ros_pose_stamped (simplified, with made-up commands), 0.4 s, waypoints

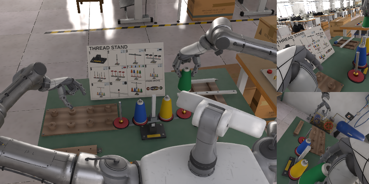R 567 -100 335, 2 0 -100, 28 96 0, 35, tips 14 25 134, 26 75 136, 7 76 135, -11 47 60. L 566 366 244, -17 -45 -87, -81 57 -14, 47, tips 12 -8 134, 16 -94 136, 7 -47 80, -11 -43 72. Base. Camera -358 210 1028, 76 -9 -64, -12 -99 -1
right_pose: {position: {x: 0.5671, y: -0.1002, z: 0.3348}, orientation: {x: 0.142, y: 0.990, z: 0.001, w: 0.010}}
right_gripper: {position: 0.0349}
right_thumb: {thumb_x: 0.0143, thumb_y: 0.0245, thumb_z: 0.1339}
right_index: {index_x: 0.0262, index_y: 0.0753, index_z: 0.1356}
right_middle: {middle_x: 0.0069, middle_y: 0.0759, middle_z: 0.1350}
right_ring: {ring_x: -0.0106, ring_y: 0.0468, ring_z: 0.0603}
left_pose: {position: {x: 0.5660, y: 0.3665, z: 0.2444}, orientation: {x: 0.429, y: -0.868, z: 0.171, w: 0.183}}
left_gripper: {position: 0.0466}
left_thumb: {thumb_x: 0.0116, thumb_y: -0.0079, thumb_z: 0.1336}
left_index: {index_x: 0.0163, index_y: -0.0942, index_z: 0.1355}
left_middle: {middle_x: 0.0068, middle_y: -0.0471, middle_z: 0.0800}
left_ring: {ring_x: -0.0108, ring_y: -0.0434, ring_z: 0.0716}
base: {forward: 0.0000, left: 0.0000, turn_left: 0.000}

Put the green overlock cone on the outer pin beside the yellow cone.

right_pose: {position: {x: 0.5624, y: -0.1123, z: 0.2406}, orientation: {x: 0.141, y: 0.990, z: 0.005, w: 0.000}}
right_gripper: {position: 0.0201}
right_thumb: {thumb_x: 0.0143, thumb_y: 0.0445, thumb_z: 0.1289}
right_index: {index_x: 0.0247, index_y: 0.0649, index_z: 0.1333}
right_middle: {middle_x: 0.0069, middle_y: 0.0663, middle_z: 0.1320}
right_ring: {ring_x: -0.0106, ring_y: 0.0469, ring_z: 0.0603}
left_pose: {position: {x: 0.5664, y: 0.3666, z: 0.2441}, orientation: {x: 0.429, y: -0.868, z: 0.171, w: 0.183}}
left_gripper: {position: 0.0465}
left_thumb: {thumb_x: 0.0117, thumb_y: -0.0084, thumb_z: 0.1336}
left_index: {index_x: 0.0163, index_y: -0.0938, index_z: 0.1355}
left_ring: {ring_x: -0.0107, ring_y: -0.0434, ring_z: 0.0717}
